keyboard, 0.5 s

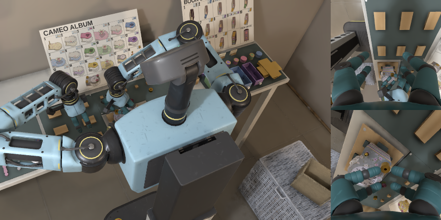R -55 1150 833, 6 99 12, -90 0 43, 17, tips 19 -16 109, 19 17 109, -19 17 109, -19 -16 109. L -187 1065 715, 16 98 8, -45 0 89, 70, tips 19 43 131, 19 -43 131, -19 -43 131, -19 43 131. Base. Camera 1204, 10 80 59, 99 -12 0

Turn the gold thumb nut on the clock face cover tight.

R> a13 s1 q37 L> x1
